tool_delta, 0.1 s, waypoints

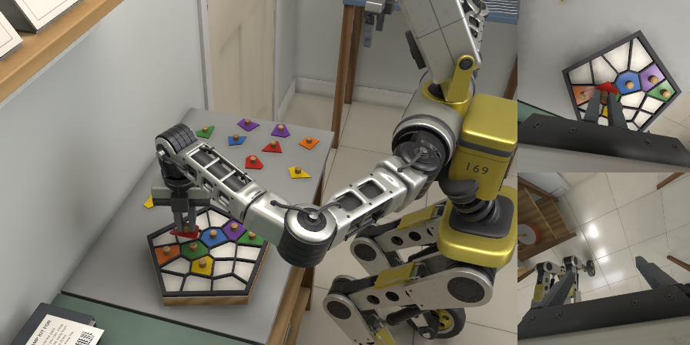R 347 749 1540, 0 100 0, 44 0 90, 110. L -150 810 799, 0 100 1, 100 0 -2, 14. Base. Camera 901, 0 64 77, 100 0 0

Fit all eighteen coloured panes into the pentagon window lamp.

R500500500 L456490501501500503486 B499500500
